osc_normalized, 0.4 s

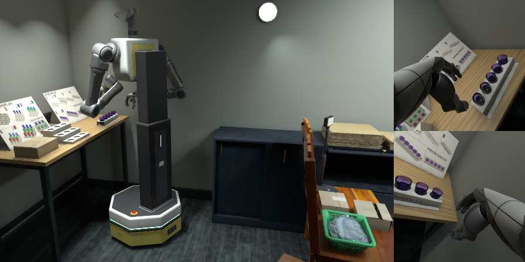R 446 -293 110, 21 0 -98, 98 -1 21, 53, tips 13 16 134, 26 85 135, 7 85 135, -11 44 71. L 431 3 193, 18 0 -98, -98 3 -18, 66, tips 12 -10 133, 26 -92 135, 6 -92 135, -11 -43 71. Base. Camera -1585 1520 665, 56 -78 -28, -81 -59 1

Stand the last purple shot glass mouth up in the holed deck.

done
